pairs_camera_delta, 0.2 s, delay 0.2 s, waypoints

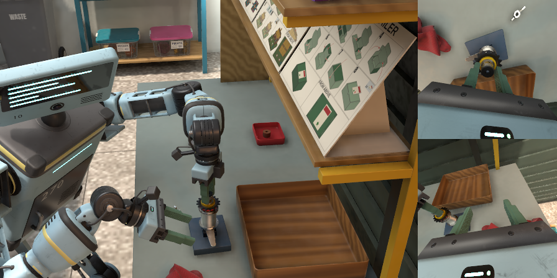R -52 219 1222, 87 35 36, 13 53 -84, 70. L -2 159 1439, 2 85 53, 37 -50 79, 33. Base. Camera 1062, -1 -85 -53

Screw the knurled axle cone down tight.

R: position x=+0 y=+0 z=+0 | L: position x=-1 y=-1 z=+0 rotation rx=-1.0 ry=-45.6 rz=-28.1 | base forward=+0 left=+0 turn_left=+0.0
